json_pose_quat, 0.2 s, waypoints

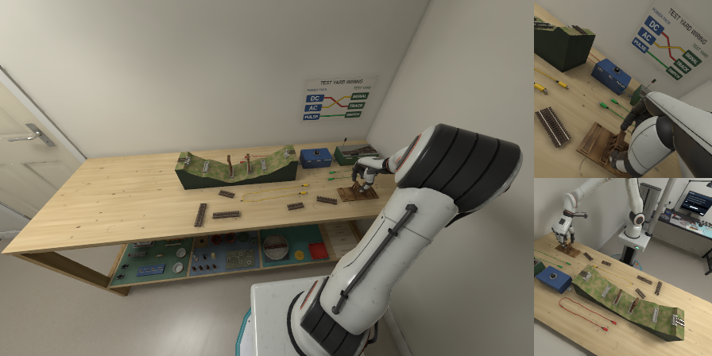R 556 -355 85, 0 0 -100, 100 1 0, 29, tips 21 31 177, 22 102 178, 9 61 105, -15 57 94, -30 56 84. Base. Camera 22 146 726, 69 -7 -72, -10 -99 0
{"arm": {"position": [0.556, -0.355, 0.085], "rotation": [0.001, 0.704, 0.711, 0.002], "gripper": 0.029, "thumb": [0.021, 0.031, 0.177], "index": [0.022, 0.102, 0.178], "middle": [0.009, 0.061, 0.105], "ring": [-0.015, 0.057, 0.094], "little": [-0.030, 0.056, 0.084]}, "base": [0.000, 0.000, 0.000]}

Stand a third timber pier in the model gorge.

{"arm": {"rotation": [0.002, 0.704, 0.710, 0.002], "gripper": 0.026, "thumb": [0.022, 0.034, 0.177], "index": [0.022, 0.099, 0.178], "middle": [0.009, 0.062, 0.106], "ring": [-0.014, 0.057, 0.094], "little": [-0.030, 0.056, 0.085]}}
